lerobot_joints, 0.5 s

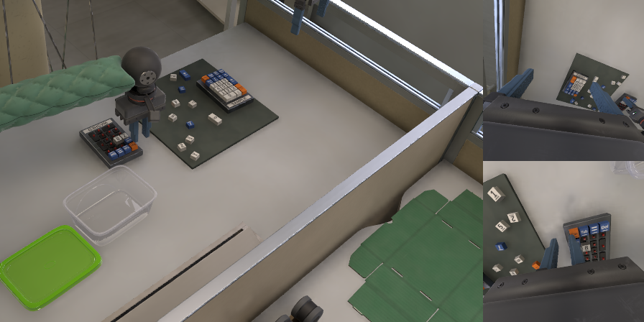R joints 50 44 -64 117 -116 99 76, 652 -163 56, -1 0 -100, -22 -98 0, 22. L joints 85 47 -79 98 87 -97 50, 820 257 287, 0 0 -100, 0 -100 0, 110. Torso joints 663. Camera 1388 -929 1088, -35 61 -72, 78 61 13
{"right_j1.pos": 50.3, "right_j2.pos": 44.0, "right_j3.pos": -64.0, "right_j4.pos": 116.5, "right_j5.pos": -116.5, "right_j6.pos": 98.5, "right_j7.pos": 76.5, "right_grip.pos": 20, "left_j1.pos": 85.4, "left_j2.pos": 47.1, "left_j3.pos": -79.4, "left_j4.pos": 97.8, "left_j5.pos": 87.5, "left_j6.pos": -97.4, "left_j7.pos": 50.2, "left_grip.pos": 100, "t1.pos": 662.7}

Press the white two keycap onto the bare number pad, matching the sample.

{"right_j1.pos": 53.3, "right_j2.pos": 33.6, "right_j3.pos": -65.2, "right_j4.pos": 104.7, "right_j5.pos": -119.3, "right_j6.pos": 99.1, "right_j7.pos": 79.6, "right_grip.pos": 20, "left_j1.pos": 85.4, "left_j2.pos": 47.2, "left_j3.pos": -79.3, "left_j4.pos": 98.0, "left_j5.pos": 87.5, "left_j6.pos": -97.4, "left_j7.pos": 50.3, "left_grip.pos": 100, "t1.pos": 662.8}
